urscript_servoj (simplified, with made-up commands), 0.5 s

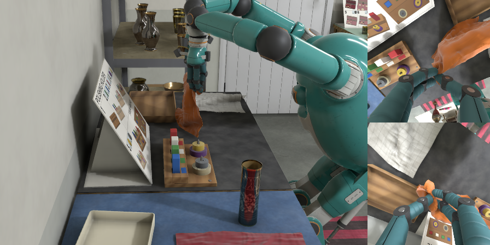R joints 146 40 -95 71 120 -90 -68, 558 -7 185, 1 0 -100, -60 80 -1, 0, tips 0 2 143, 12 14 144, -12 12 148. L joints 143 68 -94 91 -65 93 -64, 538 187 184, 0 0 -100, -42 -91 0, 0, tips 0 20 143, 12 9 142, -12 7 143. Torso joints 344. Base. Camera 525 1621 661, 4 -92 -38, -100 -4 1
right: servoj([2.5491, 0.6910, -1.6626, 1.2312, 2.0898, -1.5754, -1.1875])
right: rq_move(255)
right: set_thumb([0.000, 0.002, 0.143])
right: set_index([0.012, 0.014, 0.144])
right: set_middle([-0.012, 0.012, 0.148])
left: servoj([2.4921, 1.1920, -1.6377, 1.5916, -1.1311, 1.6246, -1.1109])
left: rq_move(255)
left: set_thumb([0.000, 0.020, 0.143])
left: set_index([0.012, 0.009, 0.142])
left: set_middle([-0.012, 0.007, 0.143])
set_torso([0.344])
set_base([0.000, 0.000, 0.0000])

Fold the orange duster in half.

right: servoj([2.5218, 0.8016, -1.6952, 1.6269, 2.0362, -1.3962, -0.9535])
right: set_thumb([0.000, 0.023, 0.129])
right: set_index([0.012, 0.000, 0.139])
right: set_middle([-0.012, -0.015, 0.136])
left: servoj([2.4575, 1.2992, -1.6826, 1.9362, -1.1809, 1.4693, -0.9149])
left: set_thumb([0.000, 0.001, 0.136])
left: set_index([0.012, 0.018, 0.136])
left: set_middle([-0.012, 0.018, 0.136])
